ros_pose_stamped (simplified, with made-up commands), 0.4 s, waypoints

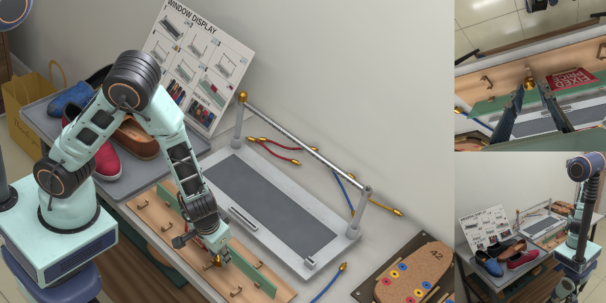R 295 -270 45, 34 0 -94, 0 100 0, 34. Base. Camera -500 -941 1380, 55 48 -68, 72 -69 10
pose: {position: {x: 0.2948, y: -0.2698, z: 0.0454}, orientation: {x: -0.001, y: 0.985, z: 0.001, w: 0.171}}
gripper: {position: 0.0344}
base: {forward: 0.0000, left: 0.0000, turn_left: 0.000}

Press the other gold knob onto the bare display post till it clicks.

pose: {position: {x: 0.2952, y: -0.2700, z: 0.0373}, orientation: {x: -0.001, y: 0.985, z: -0.002, w: 0.175}}
gripper: {position: 0.0004}
base: {forward: -0.0001, left: 0.0000, turn_left: 0.000}
